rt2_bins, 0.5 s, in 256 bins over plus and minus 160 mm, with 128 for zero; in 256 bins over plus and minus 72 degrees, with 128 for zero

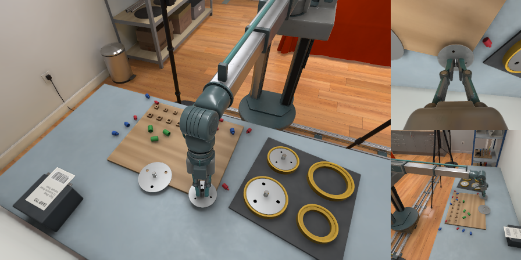R 1114 -42 42, 24 9 -97, -34 94 0, 10. Base. Camera 1369 97 633, -58 -32 -75, -41 91 -7

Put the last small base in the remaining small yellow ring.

0 119 192 150 128 128 125 255 128 128 128
